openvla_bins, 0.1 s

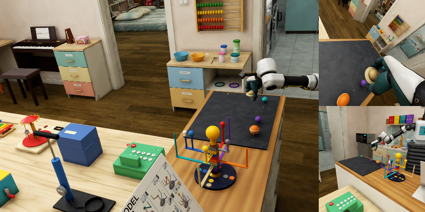R 461 -49 1470, 11 85 51, -11 -50 86, 31, tips 15 22 123, 24 71 125, 7 64 124, -10 43 56, -22 42 51. Base. Camera 894, -13 -88 -46

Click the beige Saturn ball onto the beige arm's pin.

116 131 111 126 109 118 43 128 128 128 128 128 128 128 128 128 128 128 128 128 128 128 128 128 128
